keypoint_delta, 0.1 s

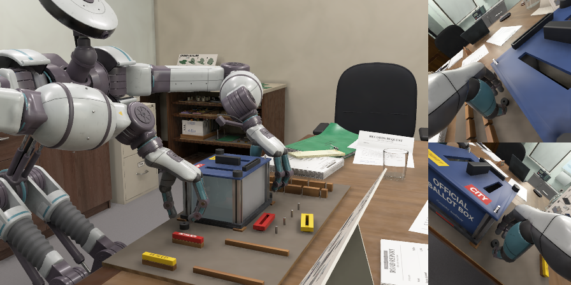R -82 422 1133, 0 100 0, 96 0 -29, 34, tips 21 30 153, 33 85 155, 9 85 155. L 153 418 1358, 0 100 0, -80 -1 60, 35, tips 21 -30 154, 33 -85 155, 9 -85 154. Base. Camera 1223, 0 21 98, 100 1 0

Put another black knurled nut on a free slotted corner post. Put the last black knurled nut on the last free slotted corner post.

R500500500t500500500i500500500m500499500 L499503501504500496497500502t500500500 B500500500
